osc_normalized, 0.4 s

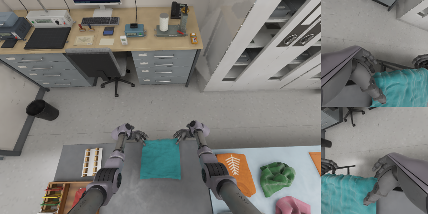R 380 -121 783, -51 77 -40, 62 0 -79, 63, tips 11 -9 123, 24 80 125, 5 57 125, -11 40 66, -27 38 59. L 383 101 781, -48 -78 -40, -62 -2 79, 71, tips 10 18 120, 24 -80 125, 5 -57 125, -11 -40 66, -27 -38 59. Base. Camera 220 -2 1731, 41 -1 -91, -3 -100 0

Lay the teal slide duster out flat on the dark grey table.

[-0.042, 0.001, 0.032, 0.000, 0.000, 0.000, -0.30, 0.000, 0.000, 0.000, 0.000, 0.000, 0.000, 0.000, 0.000, 0.000, 0.000, 0.000, 0.000, 0.000, 0.000, 0.000, -0.045, 0.002, 0.026, 0.002, -0.016, 0.001, -0.49, 0.000, 0.000, 0.000, 0.000, 0.000, 0.000, 0.000, 0.000, 0.000, 0.000, 0.000, 0.000, 0.000, 0.000, 0.000, 0.000, 0.000, 0.000]
